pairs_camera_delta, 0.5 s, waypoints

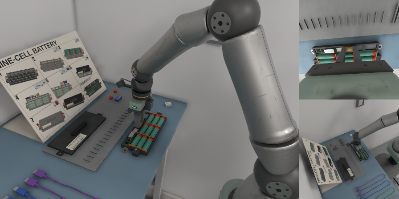R -41 88 873, -8 84 54, 36 -48 80, 23. Camera 1379, 8 -84 -54

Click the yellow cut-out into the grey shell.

position x=+0 y=+8 z=+5 rotation rx=+0.0 ry=+0.0 rz=-0.1 grip=-9
